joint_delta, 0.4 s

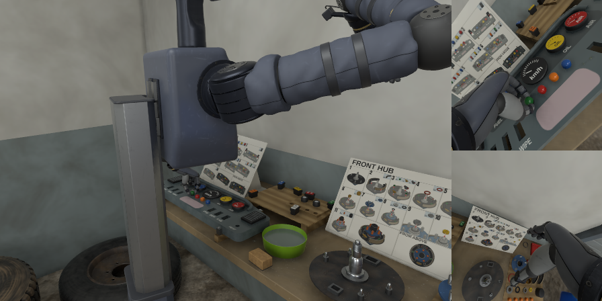R joints 109 47 -74 115 80 -97 66, 490 -165 1439, 0 0 -100, 100 0 0, 96, tips 15 -12 123, 21 106 124, 4 106 125, -13 107 122, -28 104 102. L joints -39 93 -52 103 -74 -40 163, 183 509 927, 1 1 -100, -100 -1 -1, 6, tips 15 -34 124, 15 -63 125, 7 -45 62, -10 -43 56, -22 -41 51. Torso joints 933. Base. Camera -215 -794 1492, 39 88 -27, 91 -41 -3

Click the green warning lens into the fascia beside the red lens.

L501496501496498502499494t501488496i502512496m500500500r500500500l500500500 B500500500
